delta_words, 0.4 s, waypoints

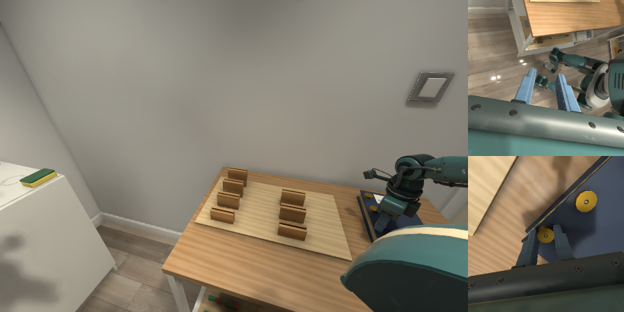R 450 448 364, 0 100 0, 79 0 61, 25. L -359 150 135, 52 83 22, 71 -27 -65, 32. Base. Head -28 30. Camera 1282, 0 50 87, 100 0 0

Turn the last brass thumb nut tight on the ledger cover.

R away 1 cw 2 close 6 L up 1 tipaway 0 B500500500 E503500
